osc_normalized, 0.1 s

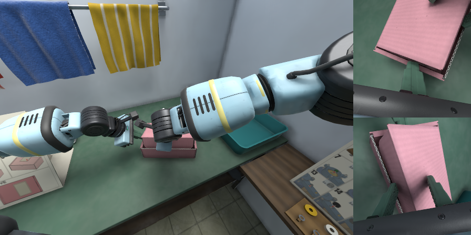R 515 95 893, 49 17 -85, 86 3 50, 56. L 532 207 868, 44 -38 -81, -89 -29 -35, 0. Base. Head 7 41. Camera 208 10 1282, 75 9 -66, 12 -99 0

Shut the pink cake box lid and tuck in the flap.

[-0.015, -0.005, -0.015, -0.017, 0.124, 0.017, -0.09, -0.002, 0.018, 0.044, 0.000, 0.000, 0.000, 1.00, 0.000, 0.000, 0.000, 0.000, 0.000]
